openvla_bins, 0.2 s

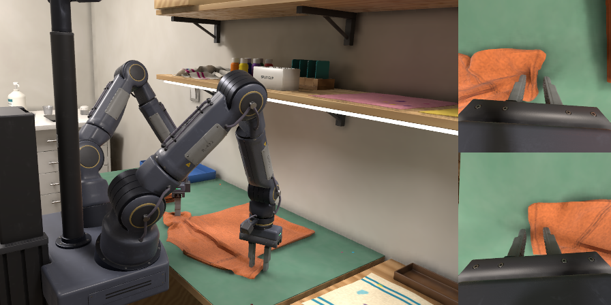R 85 319 1178, -4 97 24, -90 -14 42, 31. L -192 217 1543, -5 97 25, -14 -25 96, 32. Base. Camera 615, 4 -97 -24

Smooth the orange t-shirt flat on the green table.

128 118 125 128 113 125 73 128 117 125 125 143 132 74 128 128 128
